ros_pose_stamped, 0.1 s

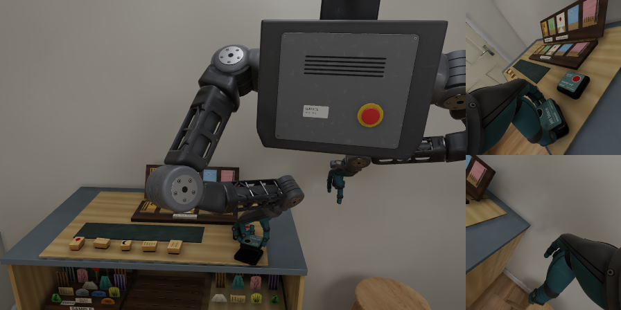R 393 -60 123, -1 0 -100, 94 34 -1, 53, tips 15 0 124, 15 93 125, 6 44 74, -10 40 66. L 108 194 62, 0 -1 -100, -15 -99 1, 60, tips 15 -9 124, 23 -84 125, 6 -84 125, -10 -42 56. Base. Camera -770 50 652, 92 22 -33, 24 -97 2
right_pose: {position: {x: 0.3930, y: -0.0603, z: 0.1230}, orientation: {x: -0.576, y: -0.817, z: 0.002, w: 0.006}}
right_gripper: {position: 0.0532}
right_thumb: {thumb_x: 0.0152, thumb_y: 0.0002, thumb_z: 0.1245}
right_index: {index_x: 0.0152, index_y: 0.0933, index_z: 0.1253}
right_middle: {middle_x: 0.0063, middle_y: 0.0436, middle_z: 0.0745}
right_ring: {ring_x: -0.0100, ring_y: 0.0405, ring_z: 0.0664}
left_pose: {position: {x: 0.1078, y: 0.1942, z: 0.0624}, orientation: {x: 0.997, y: -0.076, z: -0.001, w: 0.004}}
left_gripper: {position: 0.0604}
left_thumb: {thumb_x: 0.0152, thumb_y: -0.0086, thumb_z: 0.1242}
left_index: {index_x: 0.0234, index_y: -0.0840, index_z: 0.1251}
left_middle: {middle_x: 0.0065, middle_y: -0.0841, middle_z: 0.1247}
left_ring: {ring_x: -0.0098, ring_y: -0.0421, ring_z: 0.0560}
base: {forward: 0.0000, left: 0.0000, turn_left: 0.000}

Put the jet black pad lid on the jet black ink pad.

right_pose: {position: {x: 0.3937, y: -0.0601, z: 0.1227}, orientation: {x: -0.576, y: -0.817, z: 0.002, w: 0.006}}
right_gripper: {position: 0.0533}
right_thumb: {thumb_x: 0.0151, thumb_y: -0.0001, thumb_z: 0.1245}
right_middle: {middle_x: 0.0063, middle_y: 0.0444, middle_z: 0.0743}
right_ring: {ring_x: -0.0100, ring_y: 0.0406, ring_z: 0.0664}
left_pose: {position: {x: 0.0923, y: 0.2066, z: 0.0614}, orientation: {x: 0.995, y: -0.098, z: -0.001, w: 0.004}}
left_gripper: {position: 0.0460}
left_thumb: {thumb_x: 0.0162, thumb_y: -0.0268, thumb_z: 0.1223}
left_index: {index_x: 0.0227, index_y: -0.0748, index_z: 0.1244}
left_middle: {middle_x: 0.0064, middle_y: -0.0748, middle_z: 0.1232}
left_ring: {ring_x: -0.0098, ring_y: -0.0421, ring_z: 0.0559}
